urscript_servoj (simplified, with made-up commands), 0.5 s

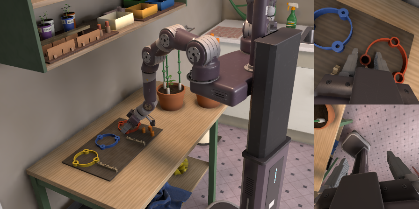R joints 72 -6 25 132 0 29 -36, 131 -405 401, 0 0 -100, -58 -82 0, 94. L joints 0 81 35 60 31 -39 -3, 529 258 38, 59 32 -74, 48 -88 0, 41. Torso joints 925. Base. Camera -712 1148 977, 65 -59 -47, -69 -72 -6
right: servoj([1.2570, -0.1115, 0.4411, 2.3093, -0.0053, 0.5040, -0.6351])
right: rq_move(0)
left: servoj([-0.0084, 1.4162, 0.6119, 1.0483, 0.5481, -0.6807, -0.0504])
left: rq_move(143)
set_torso([0.925])
set_base([0.000, 0.000, 0.0000])

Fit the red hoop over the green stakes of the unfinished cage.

right: servoj([1.2562, -0.1114, 0.4413, 2.3094, -0.0063, 0.5035, -0.6334])
left: servoj([-0.0073, 1.4499, 0.6022, 1.0219, 0.5470, -0.6776, -0.0532])
left: rq_move(151)
set_base([0.000, 0.000, -0.0005])
